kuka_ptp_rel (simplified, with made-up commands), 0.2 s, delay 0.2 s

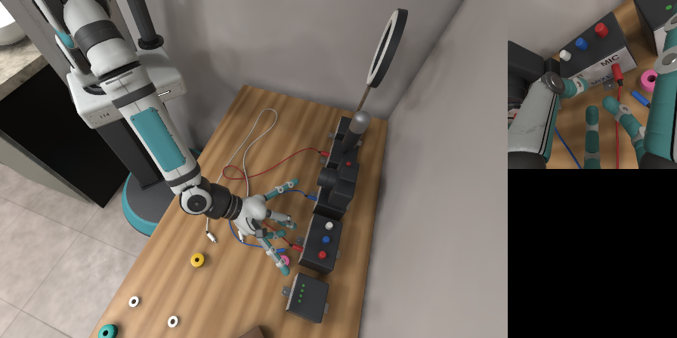R joints -8 44 102 109 38 45, 719 244 85, 52 66 -54, -41 -37 -84, 28, tips 0 -22 147, 111 -36 131, 13 18 146, -13 18 147, -113 -36 129. Torso joints 661. Camera 868 65 719, -46 27 -85, 51 86 -1

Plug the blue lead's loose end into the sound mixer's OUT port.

PTP_REL {A1 0.88, A2 2.74, A3 -4.00, A4 -7.44, A5 -0.45, A6 4.06}
GRIP(28.1)
